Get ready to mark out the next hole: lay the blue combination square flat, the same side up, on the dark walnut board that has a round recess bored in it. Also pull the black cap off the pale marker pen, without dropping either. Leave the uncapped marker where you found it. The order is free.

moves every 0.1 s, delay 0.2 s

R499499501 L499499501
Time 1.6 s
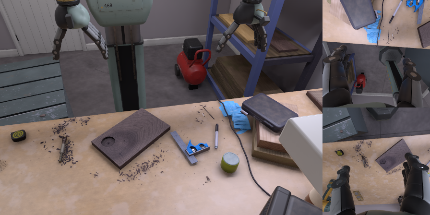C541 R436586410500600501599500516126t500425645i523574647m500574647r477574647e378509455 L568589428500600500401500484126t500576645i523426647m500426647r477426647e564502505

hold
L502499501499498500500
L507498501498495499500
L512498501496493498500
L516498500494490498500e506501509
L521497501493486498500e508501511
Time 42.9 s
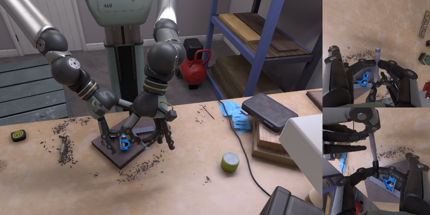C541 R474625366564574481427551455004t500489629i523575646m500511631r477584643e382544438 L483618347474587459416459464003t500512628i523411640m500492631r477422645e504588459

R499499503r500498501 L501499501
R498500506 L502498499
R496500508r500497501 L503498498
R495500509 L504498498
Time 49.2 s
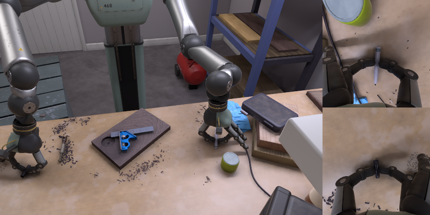C541 R391659354482593469402487517007t500489629i523594635m500513631r477597634e376557437 L547657380511598485404514524006t500514629i523404635m500490632r477406636e533610472

Rt500496501m500503500 Lt500503500m500498500
Rt500491501i500502499m500507500r500501499 Lt500507500i500498499m500492499r500498499
Rt500489501i500505497r500503497 Lt500510500i500496496m500490499r500495496
Rt500488501i500506496m500503499r500504496 Lt500510500i500495496m500493499r500494495
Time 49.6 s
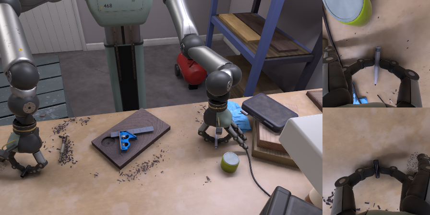C541 R391659354482593469402487517010t500487628i523594635m500515631r477597634e376557437 L547657380511598485404514524010t500516629i523405636m500489632r477406636e533610472

Rt500490501i500505496r500504497 L500500501t500509500i500493494r500495495
Ri500503497r500505495 L500500501i500493494r500496496
Rt500495502i500502498r500504496 Li500496496
R500496501i500502498r500503497 L500495502i500498498r500498498
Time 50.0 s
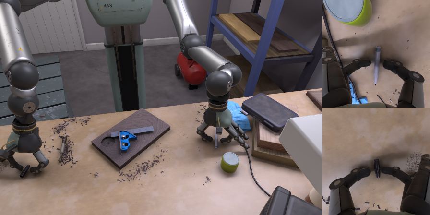C541 R391659354482593469402487517024t500478628i523600631m500519630r477598633e376557437 L547657380511598485404514524026t500524628i523401632m500481631r477400631e533610472

R500490501t500497503 L500490502t500502502i500498498
R500484501t500501501r500502499 L499484501t500498501i500497498e499491494
R500480502t500504500 L499480501t500495501i500496496
R500472502t500505499 L499472502t500494500i500498498
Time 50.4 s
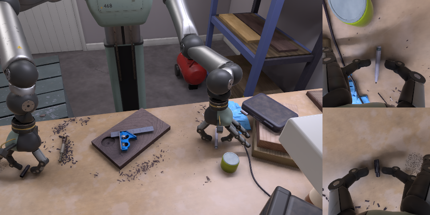C541 R391656354482593469402487517027t500474629i523602629m500519630r477602630e375556438 L547655380511598485404514524029t500528629i523400632m500481631r477398629e533610472

R500463501t500501499m500502500 L499464502t500498500m500497500
R500461502t500496499m500506500 L499460501t500503500m500494500
R499462502t500492500m500509500 L499460501t500508500m500491500
R500469502t500489501m500511500 L499469502t500511501m500489500
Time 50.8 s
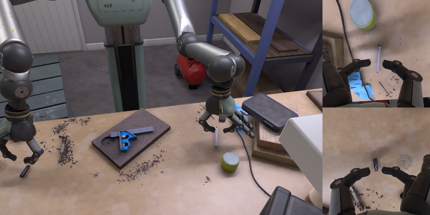C541 R391643354482593468402487517025t500477629i523602629m500520630r477603629e373549439 L547642380511598485404514524026t500523629i523397629m500480631r477398629e529606469

R500478501t500488505m500512505 L500478502t500512505m500488505
R500488501t500488509m500512509 L500488501t500512509m500488509
Rt500488513m500511513 L500495501t500511512m500489513
Rt500488512m500512512 Lt500510511m500489511
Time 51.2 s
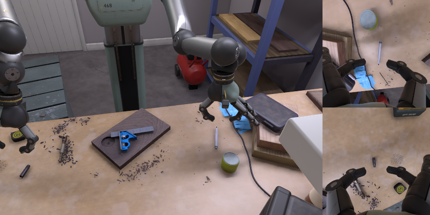C541 R391632354482593468402487517048t500467631i523602629m500532633r477603629e372542440 L547630380511598485404514524049t500534632i523397629m500467633r477398629e524602465

Rt500488509m500511508 Lt500511508m500489507
Rt500488504m500511503 Lt500511504m500489503
Rt500488501m500511501 Lt500512501m500489501
Rt500488500m500511500 Lt500513500m500488500
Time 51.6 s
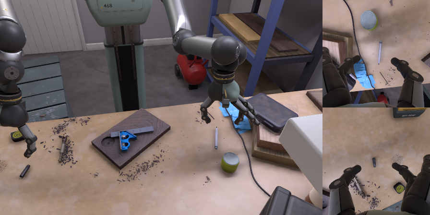C541 R391632354482593469402487517078t500452645i523602629m500547646r477603629e373542440 L547629380511598485404514524077t500547644i523397629m500453646r477398629e524601465

Rt500488499m500512500 Lt500513500m500488500
Rt500489500m500512500 Lt500513500m500488500
Rt500491500m500512500 Lt500510500m500488500
Rt500489500m500511500 Lt500511500m500489500
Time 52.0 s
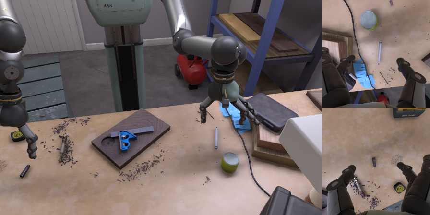C541 R391632354482593469402487517105t500438645i523602629m500561647r477603629e373542440 L547630380511598485404514524105t500562645i523397629m500439647r477398629e524601465

Rt500493501
Rt500494500 Lt500506500
Rt500496500m500501500
hold
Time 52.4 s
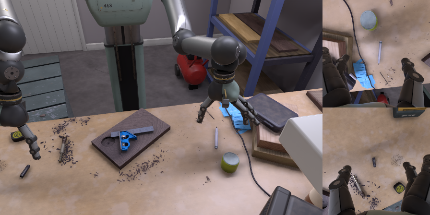C541 R391632354482593469402487517126t500427645i523602629m500573647r477603629e373542440 L547630380511598485404514524126t500573645i523397629m500426646r477398629e524601465

hold
hold
hold
hold
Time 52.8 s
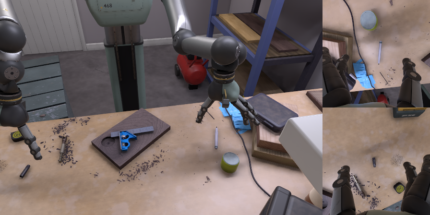C541 R391632354482593469402487517126t500424645i523602629m500574647r477603629e373542440 L547630380511598485404514524126t500575645i523397629m500426647r477398629e524601465

hold
hold
hold
hold
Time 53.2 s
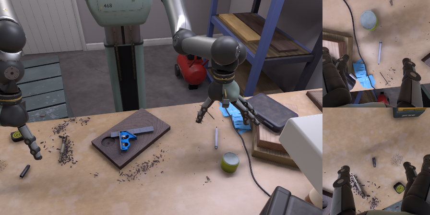C541 R391632354482593469402487517126t500424645i523602629m500574647r477603629e373542440 L547630380511598485404514524126t500576645i523397629m500426647r477398629e524601465

hold
hold
hold
hold
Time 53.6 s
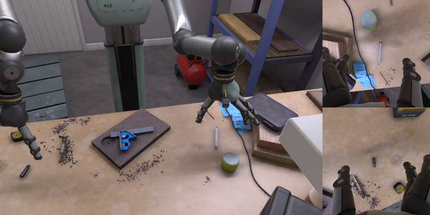C541 R391632354482593469402487517126t500424645i523602629m500574647r477603629e373542440 L547630380511598485404514524126t500576645i523397629m500426647r477398629e524601465

done
